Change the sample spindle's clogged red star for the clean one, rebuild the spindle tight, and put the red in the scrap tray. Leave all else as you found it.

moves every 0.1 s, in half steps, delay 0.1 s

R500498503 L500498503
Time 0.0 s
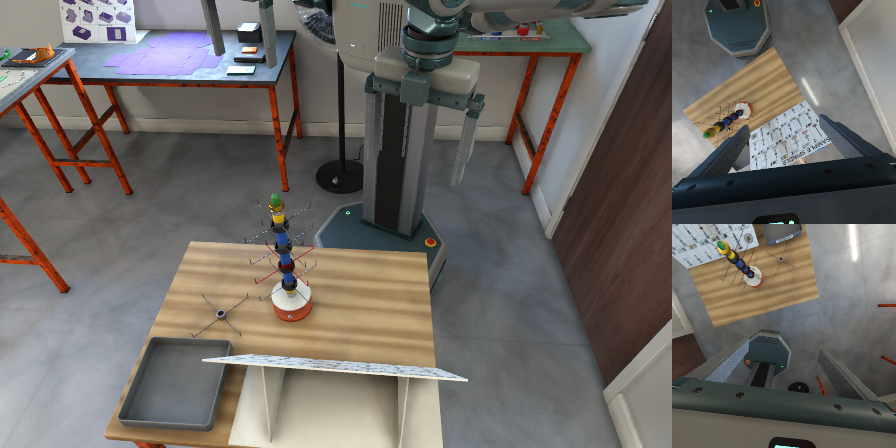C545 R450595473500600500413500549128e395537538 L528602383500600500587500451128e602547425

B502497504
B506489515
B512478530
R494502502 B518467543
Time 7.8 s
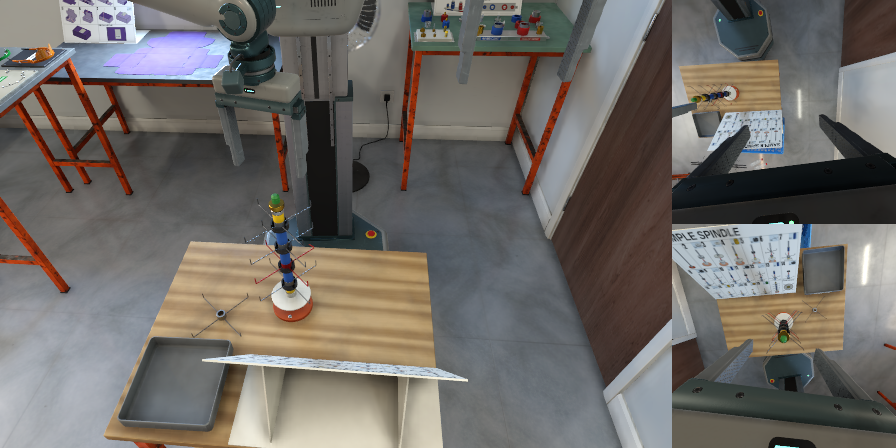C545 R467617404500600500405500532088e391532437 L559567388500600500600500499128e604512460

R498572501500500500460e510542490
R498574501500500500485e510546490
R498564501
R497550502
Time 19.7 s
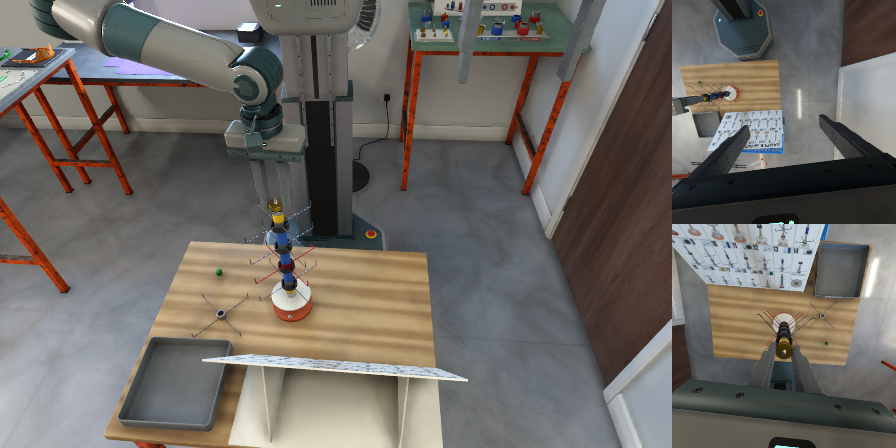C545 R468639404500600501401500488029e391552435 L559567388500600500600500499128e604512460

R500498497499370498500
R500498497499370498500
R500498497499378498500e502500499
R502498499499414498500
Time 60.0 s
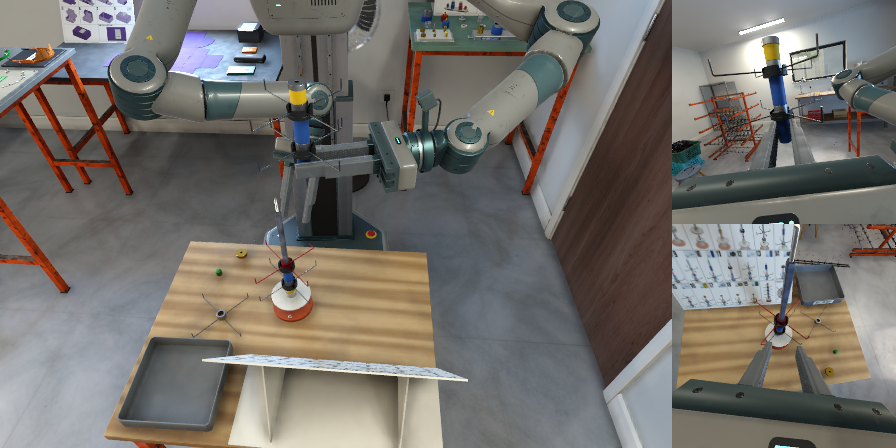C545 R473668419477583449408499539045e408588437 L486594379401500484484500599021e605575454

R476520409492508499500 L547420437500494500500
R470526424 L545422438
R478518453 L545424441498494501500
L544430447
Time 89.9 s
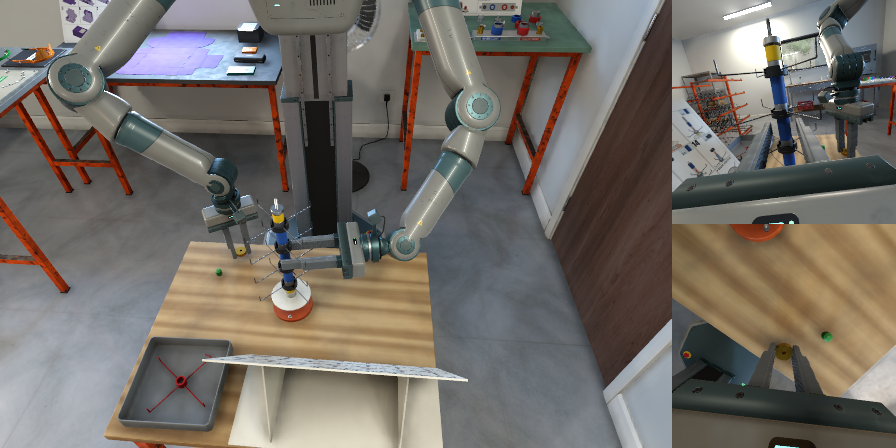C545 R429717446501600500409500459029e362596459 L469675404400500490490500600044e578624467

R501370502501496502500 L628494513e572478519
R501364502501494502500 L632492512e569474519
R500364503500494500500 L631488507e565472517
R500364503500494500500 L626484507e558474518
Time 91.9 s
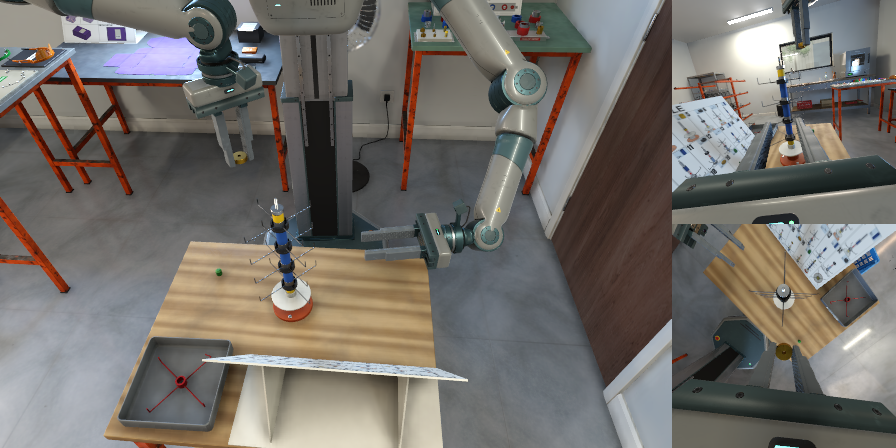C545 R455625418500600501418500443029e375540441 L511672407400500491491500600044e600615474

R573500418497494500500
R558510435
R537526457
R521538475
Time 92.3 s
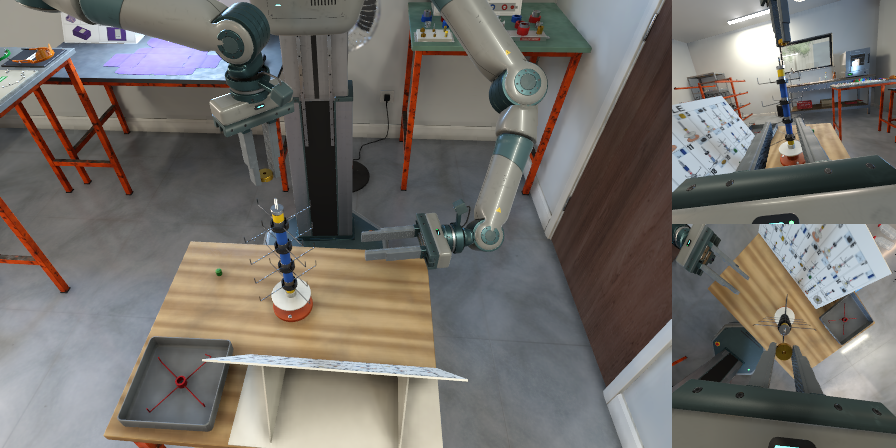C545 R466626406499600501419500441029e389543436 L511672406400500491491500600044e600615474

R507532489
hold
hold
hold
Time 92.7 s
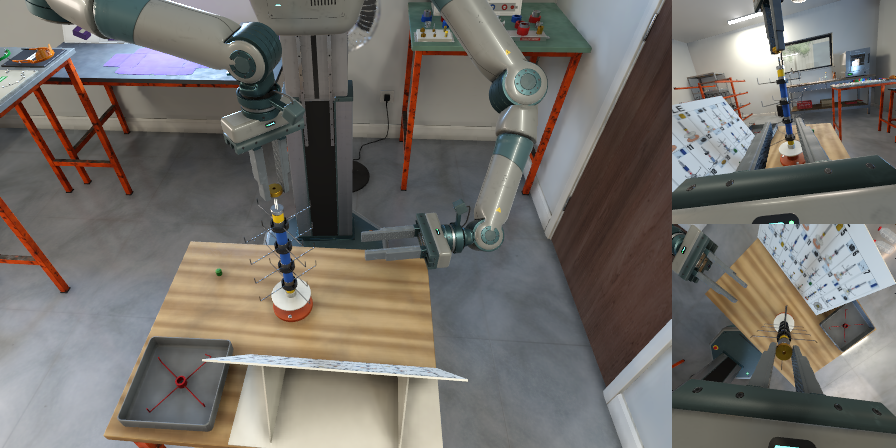C545 R468631404500600500419500441029e391545435 L511672407400500491491500600044e600615474

hold
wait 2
R495500504 L496498501
hold
hold
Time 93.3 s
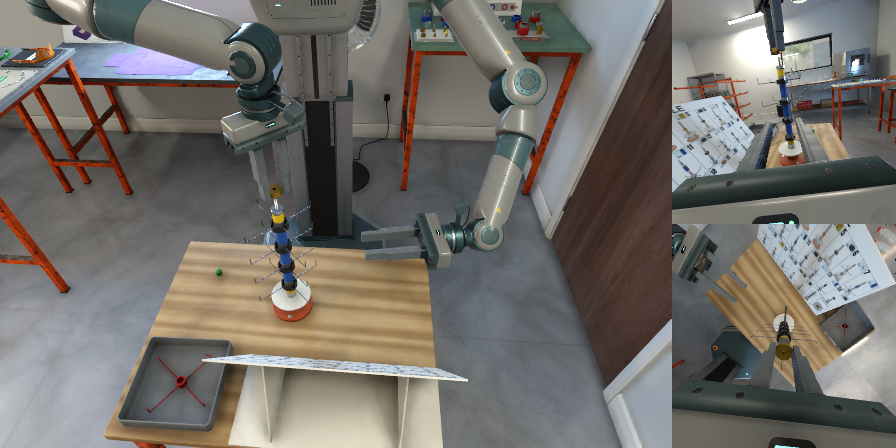C545 R468631404500600500419500441029e390546435 L511672406400500491491500600044e600616474

hold
hold
R498506501
R498518501
R498526501
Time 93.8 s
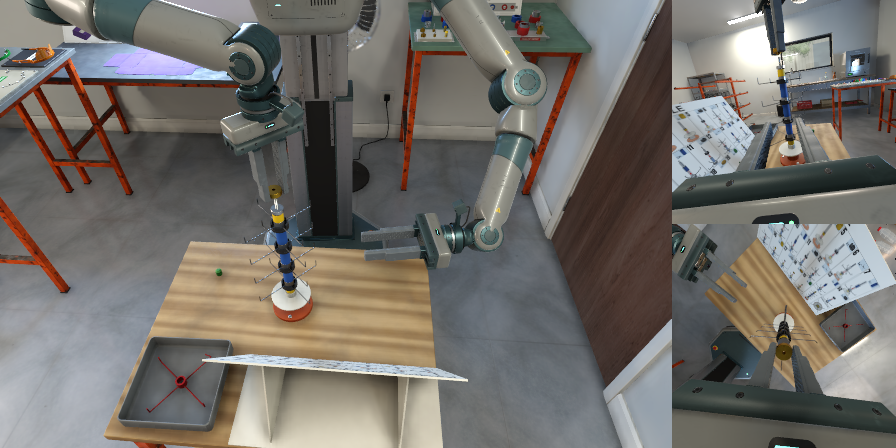C545 R468632404500600500419500441029e390546435 L511672406400500491491500600044e600616474

R498530504
R498530504
R498528504
R498518501
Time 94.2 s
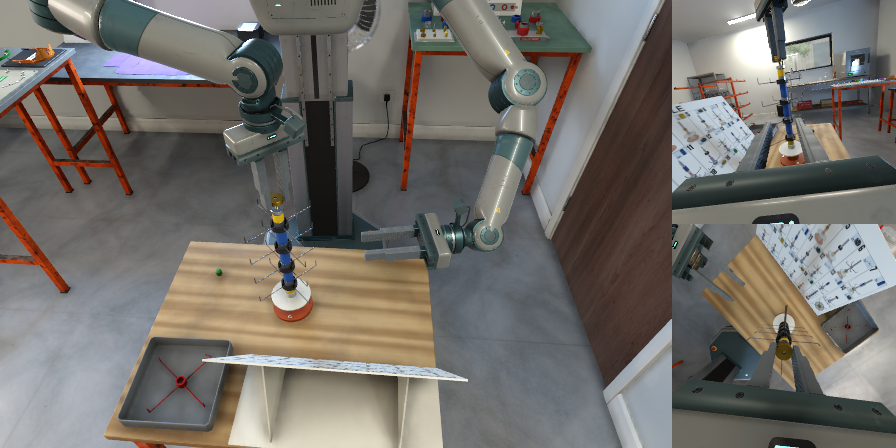C545 R468638404500600500419500441029e391550435 L511672406400500491491500600044e600616474

L498496504
hold
R497500502
hold
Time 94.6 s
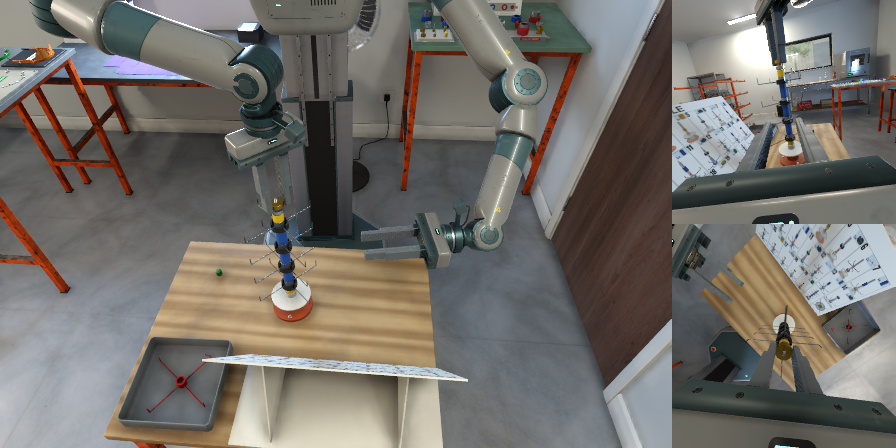C545 R468639404500600500419500441029e391551434 L511672407400500491491500600044e600615474

hold
R497500502500546500500e504496499
R497500502500592500500
R497500502500624500500
R497500502500634500500
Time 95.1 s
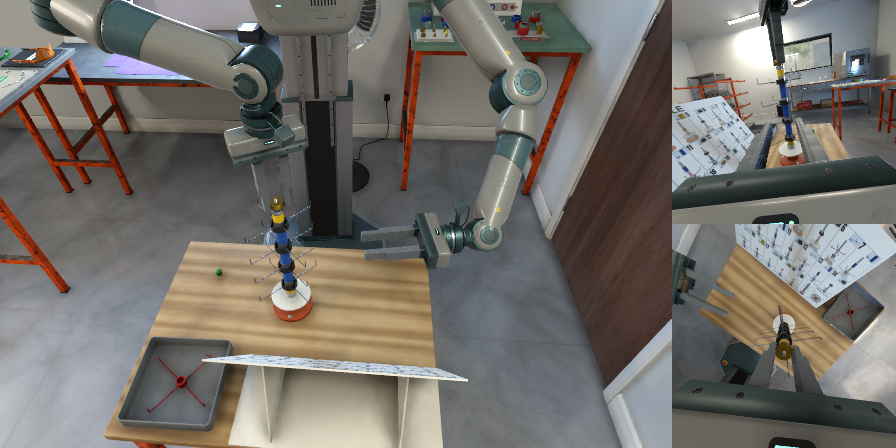C545 R468639404500600500401500489029e391550434 L511672407400500491491500600044e600616474

R497500502500638500500 L498498501
R497500502500640500500
R497500502500640500500e506500498
R497500502500638500500
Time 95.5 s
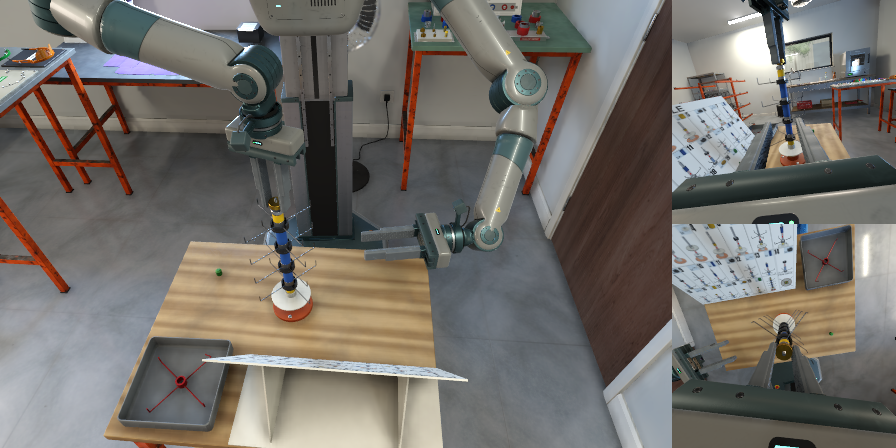C545 R468639404500600500425500566029e391550435 L511672406400500491491500600044e600616474

R498500501500638500500
R498500501500638500500
R498500501500638500500e504498499
R498500501500638500500
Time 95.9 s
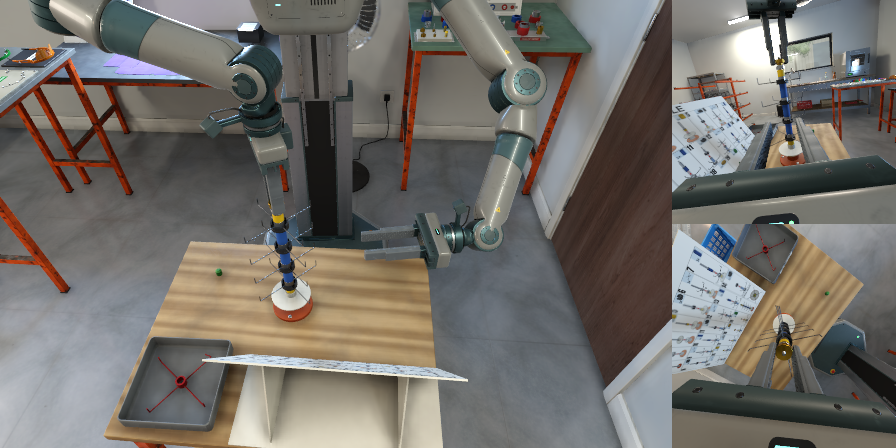C545 R468639404500600500497500600029e391549435 L511672407400500491491500600044e600616474

R498500501500640500500
R498500501500640500500
R498500501500638500500
R498500501500638500500
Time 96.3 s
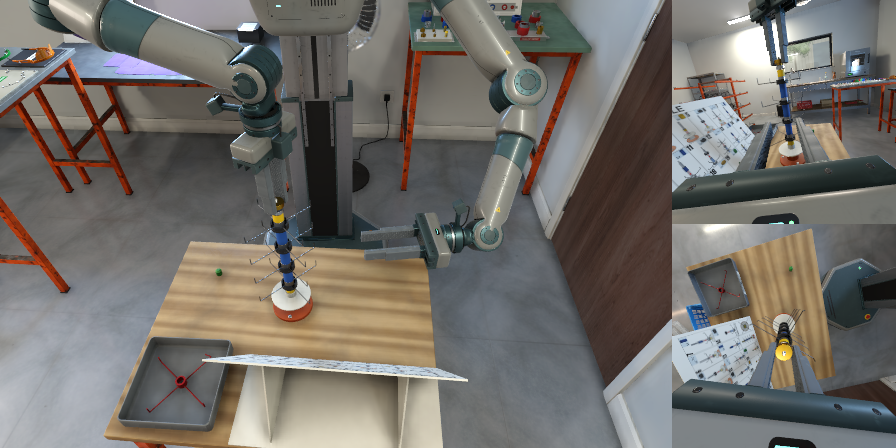C545 R468639404500600500564500577029e391549435 L511672407400500491491500600044e600616474

R498500501500638500500e506500498
R498500501500640500500
R498500501500640500500
R497500500500638500500e504498499
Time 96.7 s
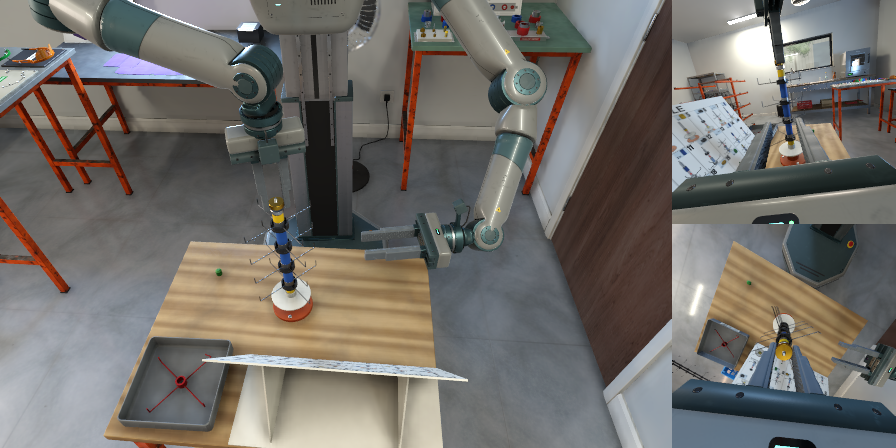C545 R468639404500600500600500504029e391549434 L511672406400500491491500600044e599615474

R497500500500638500500
R497500500500638500500
R497500500500640500500
R497500500500640500500e504496499
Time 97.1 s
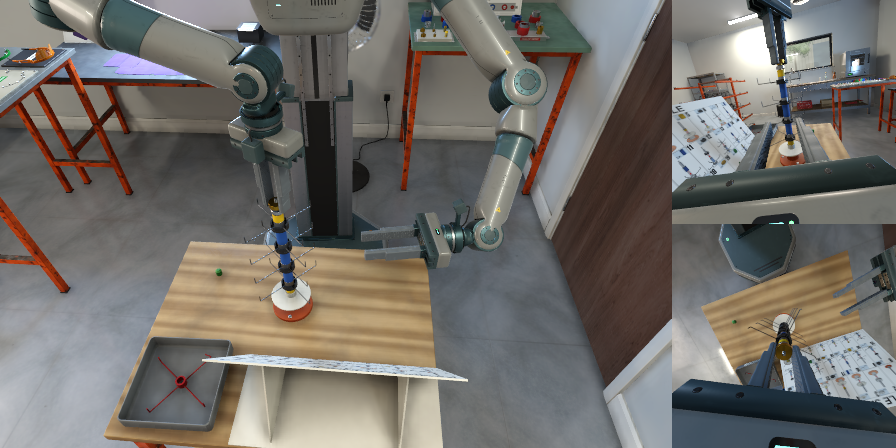C545 R468639404500600500571500429029e391548434 L511672407400500491491500600044e600616474

R497500500500638500500
R496500501500630500500
R496500501500592500500
R496500501500550500500
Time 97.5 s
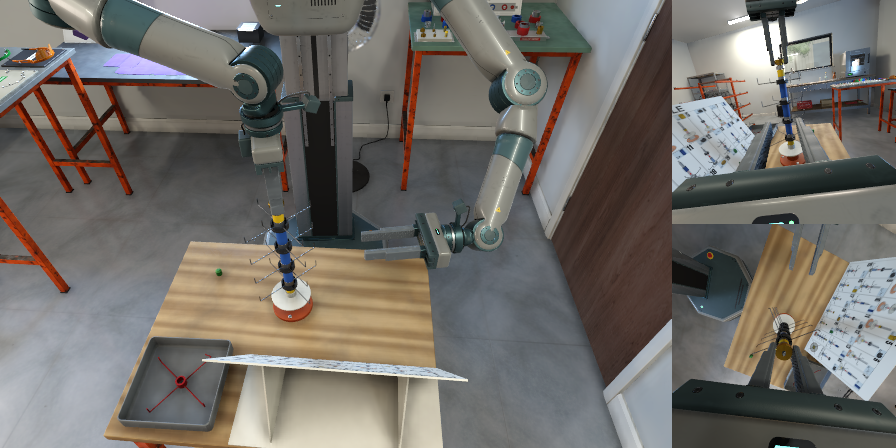C545 R468639404500600500500500400029e392547434 L511672407400500491491500600044e600616474

hold
hold
hold
hold
R497498502
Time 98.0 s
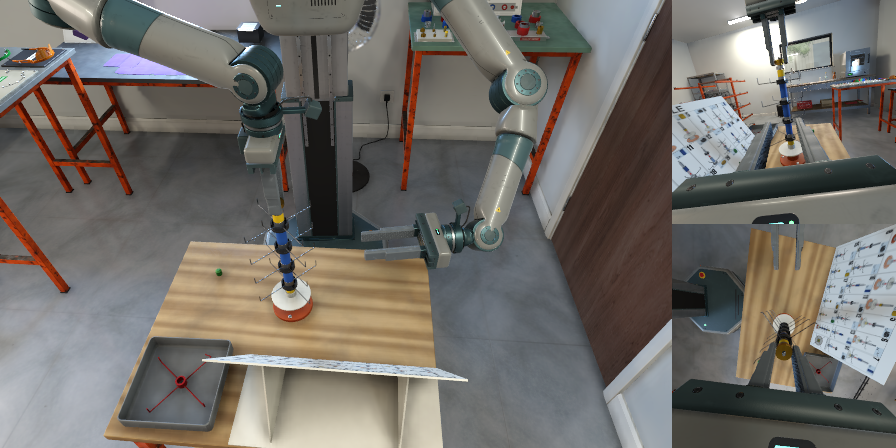C545 R468639404500600500496500400029e392547434 L511672406400500491491500600044e600616474

hold
hold
hold
R497498502500500500500
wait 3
R497498502500500500510
R497498502500500500509
hold
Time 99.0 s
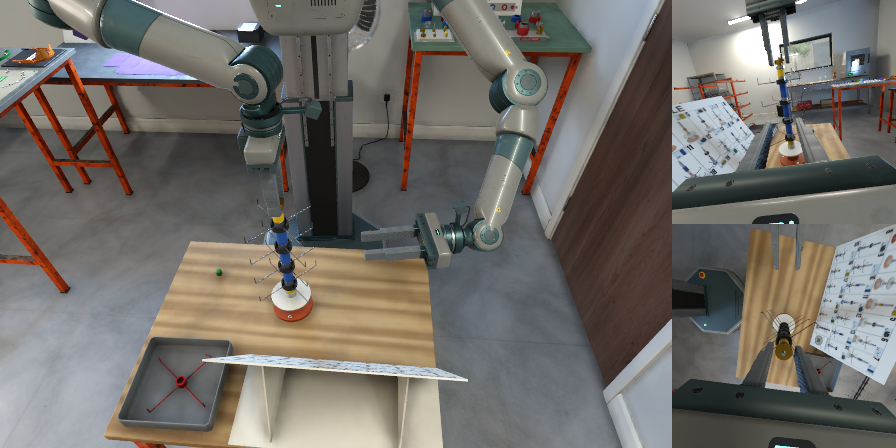C545 R468639404500600500496500400038e392547434 L511672406400500491491500600044e600616474

R500498503
R500498503500490500500
R500500503500450500500
R498500501500410500500
R497500502500380500500
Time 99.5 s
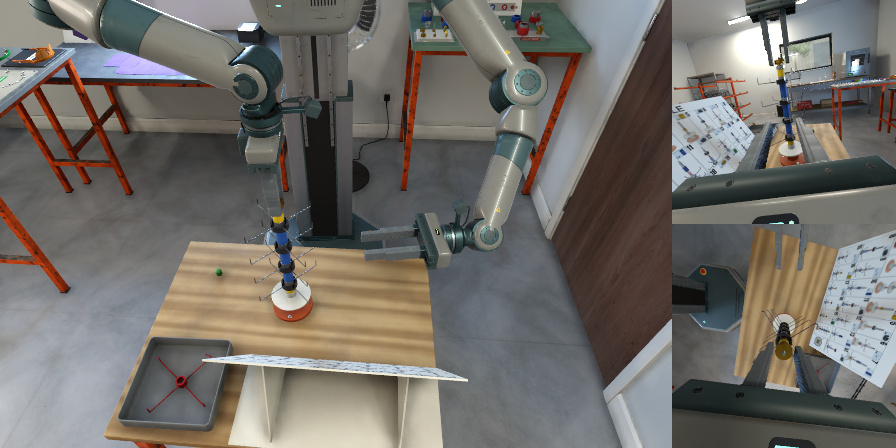C545 R468639404500600500512500401038e392548434 L511672406400500491491500600044e600616474

R497500502499366498500
R497500502499362498500e500502500
R498498501500360500500
R498498501500360500500
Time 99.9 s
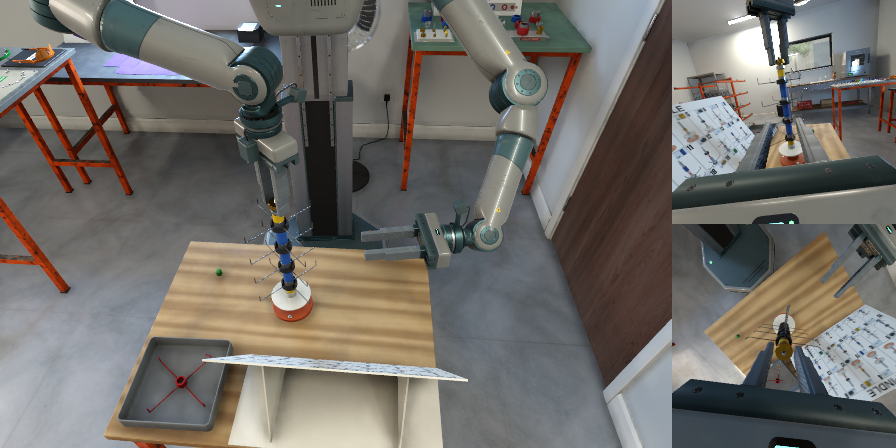C545 R468639404500600500578500438038e391548434 L511672406400500491491500600044e600616474

R500498503500360500500
R498498504500362500500
R497498502499362498500
R497498502499360498500
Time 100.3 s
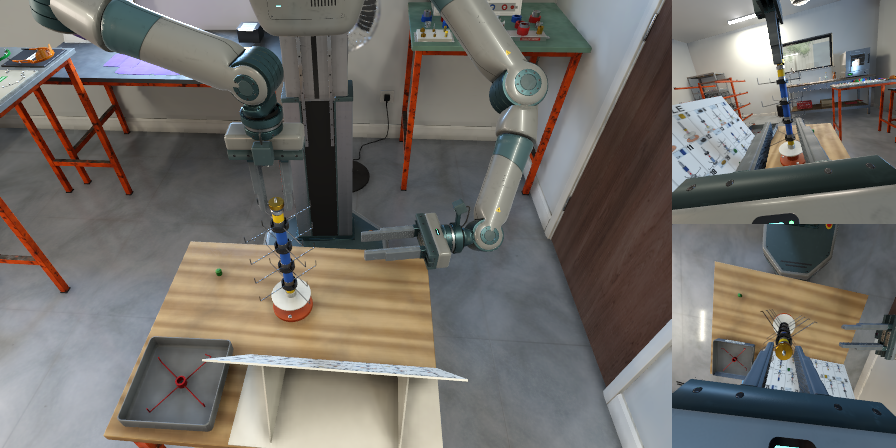C545 R468639404500600500599500516038e391549434 L511672406400500491491500600044e600616474

R498498501500360500500e500504500
R498498501500360500500
R500498503500362500500
R498500504500362500500
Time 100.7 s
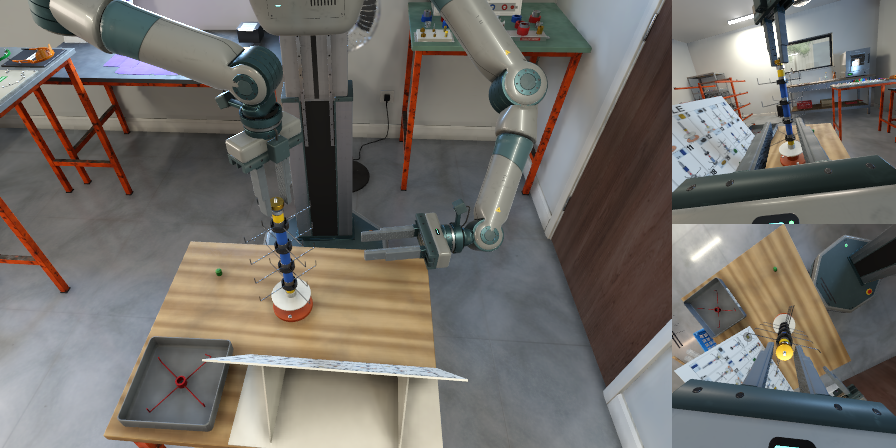C545 R468639404500600500545500589038e391550434 L511672406400500491491500600044e600615474

R497498502500360500500e504500499
R497498502500360500500
R498498501500360500500
R500496503500360500500
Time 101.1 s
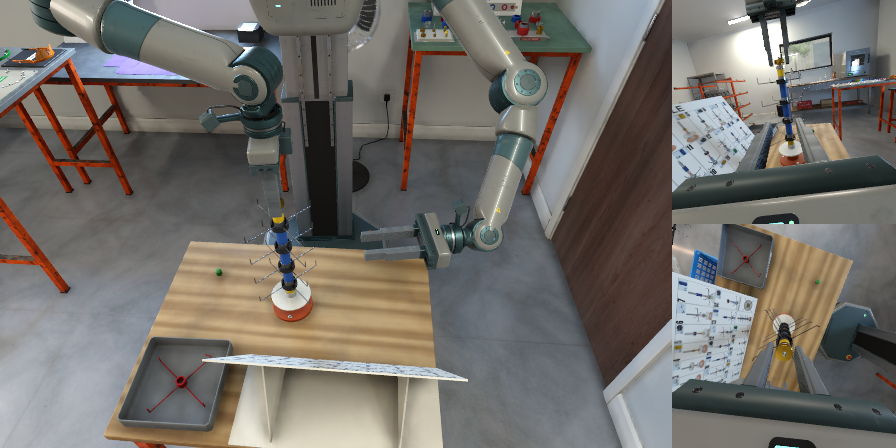C545 R468639404500600500474500597038e391550435 L511672407400500491491500600044e600616474

R500498503500360500500
R497498502500362500500
R497500502500362500500e500504500
R497498502500362500500
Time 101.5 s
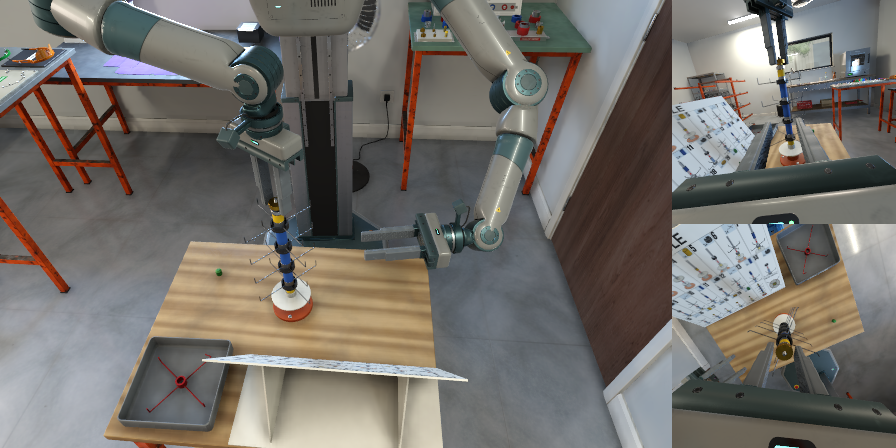C545 R468639404500600500411500546038e391551435 L511672406400500491491500600044e600616474

R498498504500360500500
R498498504500360500500
R500500503500360500500e504500499
R498500501500360500500
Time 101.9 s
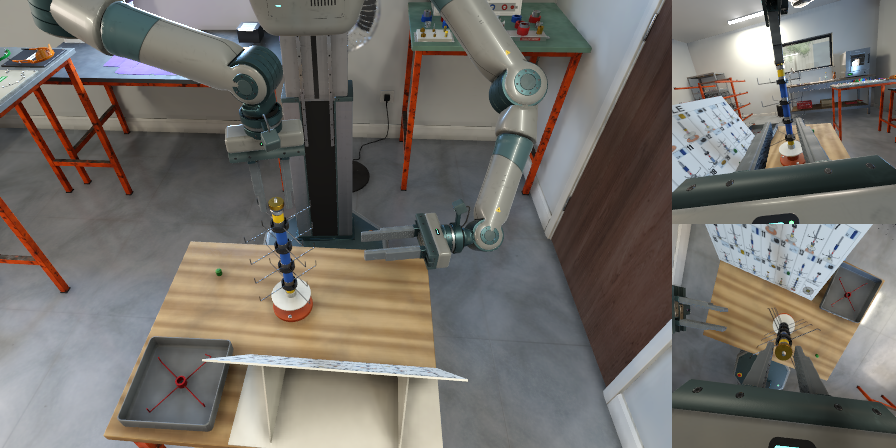C545 R468639404500600500411500455038e391551435 L511672407400500491491500600044e600616474

R498498501500368500500
R497498502500408500500
R497498502500452500500
hold
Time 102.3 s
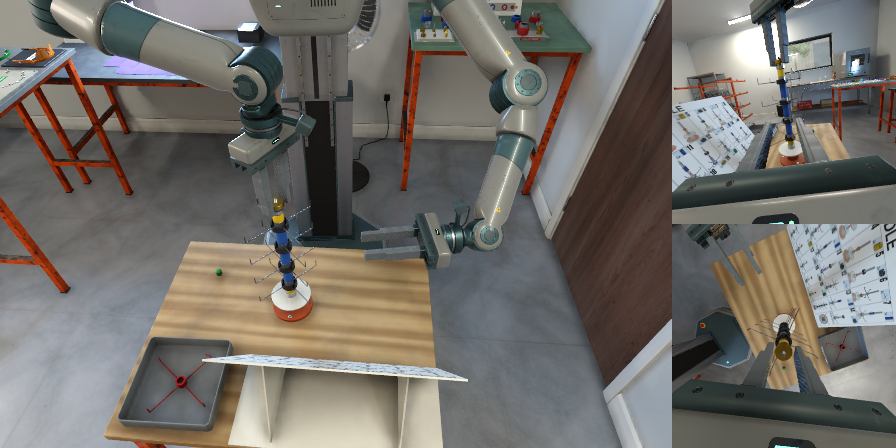C545 R468639404500600500452500412038e391551435 L511672406400500491491500600044e600616474

R498498501500496500462
R500498503
hold
hold
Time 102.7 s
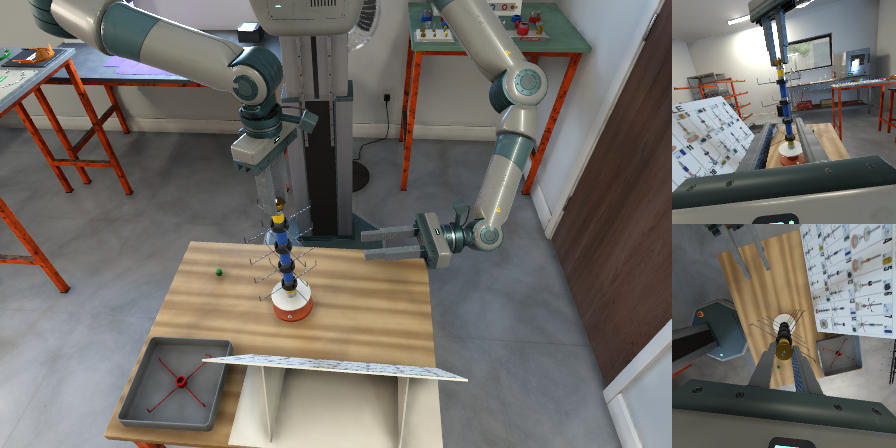C545 R468639404500600501453501412029e391551435 L511672407400500491491500600044e600616474

R498498501500508500500
R498498501498546501500
R498498501498590501500
R498498501500622500500
R498498501500636500500e506500498
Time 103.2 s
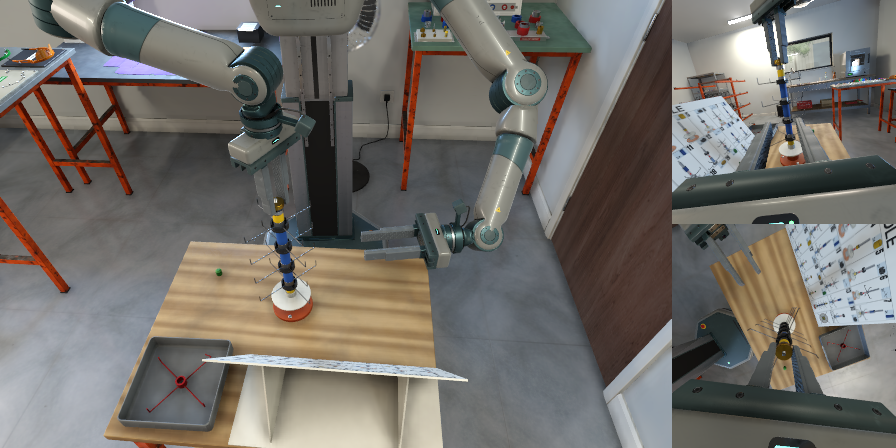C545 R468639404500600500428500431029e391551435 L511672406400500491491500600044e600616474

R498498501498640501500
R498498501498640501500
R498498501500638500500
R497498500500638500500e504496499
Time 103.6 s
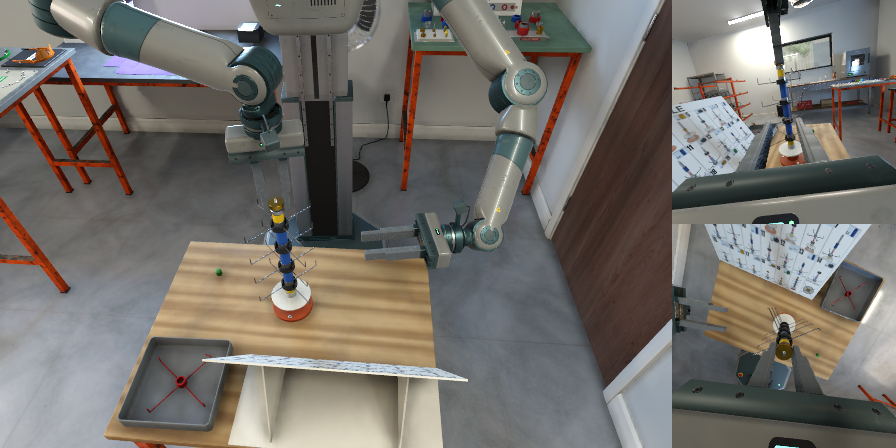C545 R468639404500600500401500517029e391551435 L511672406400500491491500600044e600616474

R497498500500640500500
R497498500500640500500
R497498500500640500500
R497498500501640502500
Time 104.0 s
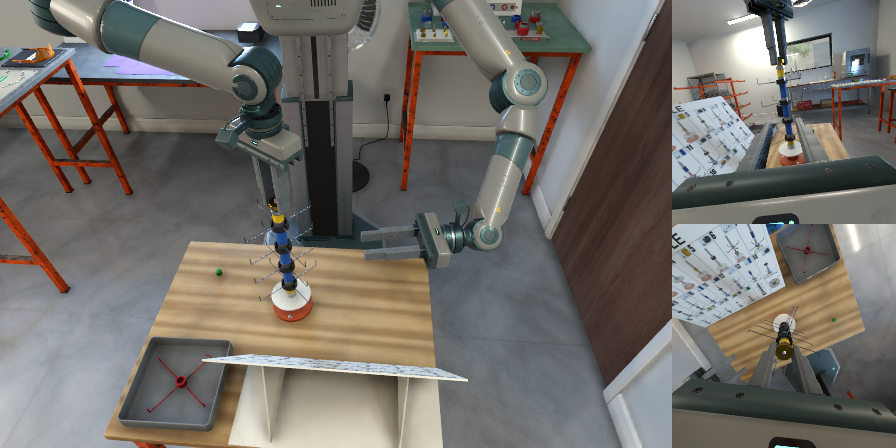C545 R468639404501600500446500584029e391550435 L511672407400500491491500600044e600616474

R497498500501640502500
R498498501500640500500e506500498
R497498502500640500500
R497498502500640500500
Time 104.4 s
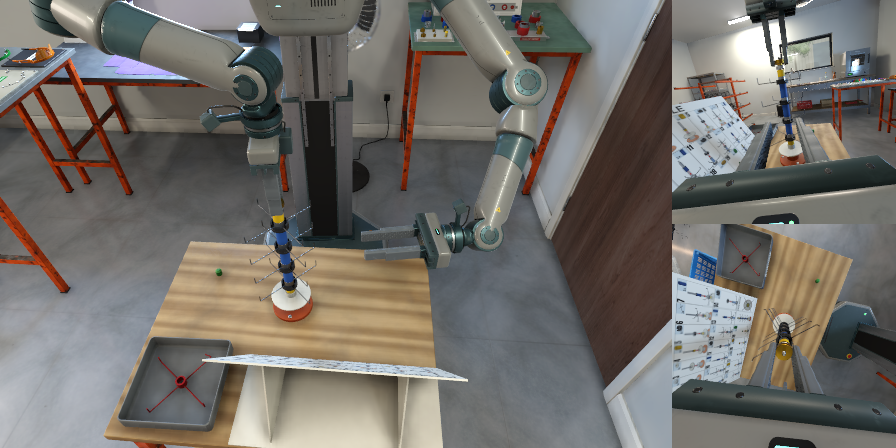C545 R468639404500600500516500599029e391550435 L511672406400500491491500600044e600616474

R497498502500640500500e504494499
R497498502500638500500
R497498502500638500500
R497498502500640500500
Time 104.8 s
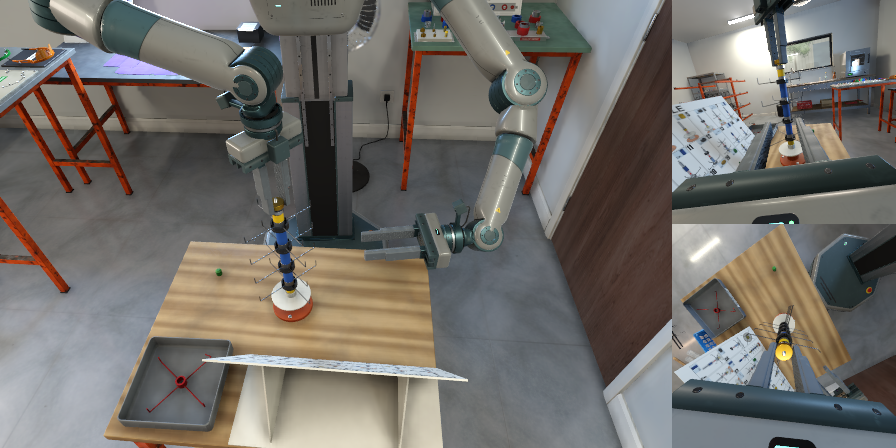C545 R468639404500600500589500545029e391549434 L511672407400500491491500600044e600616474

R497498502500640500500
R498498501500640500500
R498498501500640500500e504496499
R498498501500640500500
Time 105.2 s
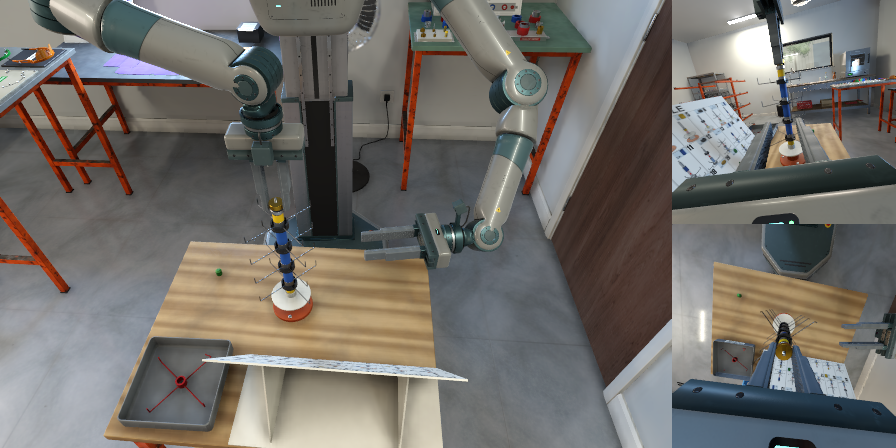C545 R468639404500600500593500464029e391549434 L511672406400500491491500600044e600616474

R498498501500640500500
R498498501500640500500
R498498501500640500500
R498498501500632500500e504496499
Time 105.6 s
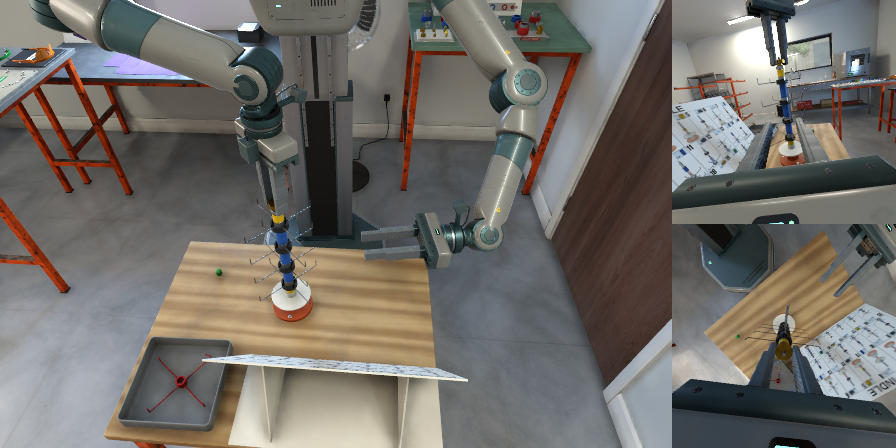C545 R468639404500600500536500407029e392548434 L511672407400500491491500600044e600616474

R498498501500592500500
R498498501500548500500
hold
hold
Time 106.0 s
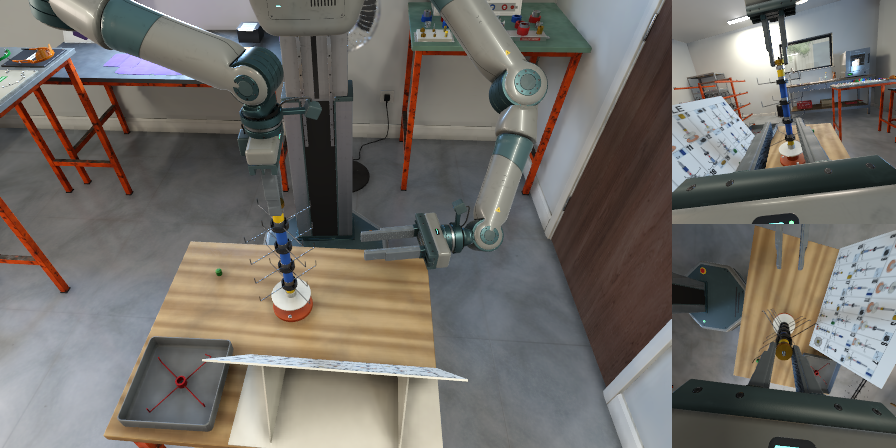C545 R468639404500600500496500400029e392548434 L511672407400500491491500600044e600616474

hold
hold
R498498501500500500510
R498498501500500500509
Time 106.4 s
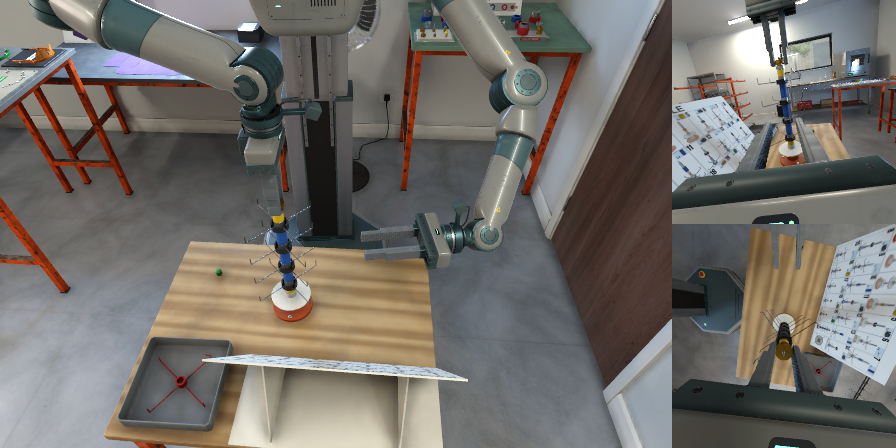C545 R468639404500600500495500400038e392547434 L511672406400500491491500600044e600616474

hold
hold
R498498504500474500500
R498498504499430498500
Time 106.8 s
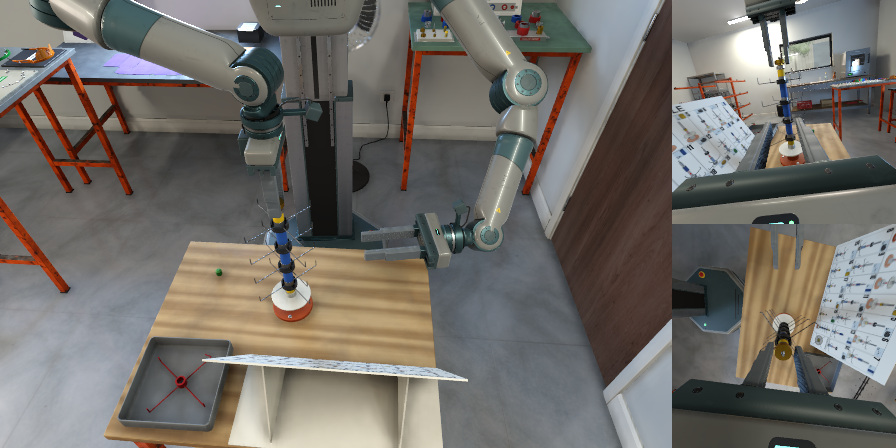C545 R468639404500600500504500400038e392547434 L511672406400500491491500600044e600616474

R497498502499390498500
R497498502500370500500
R497498502500364500500
R500498503500362500500e506506498
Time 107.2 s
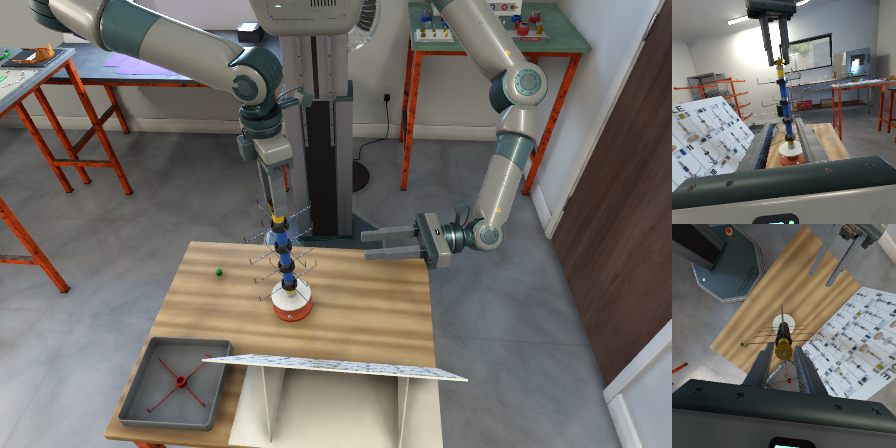C545 R468639404500600500571500430038e391549434 L511672406400500491491500600044e600616474

R500498503500360500500
R500498503500360500500
R497498502500360500500
R497498502499360498500e500500500
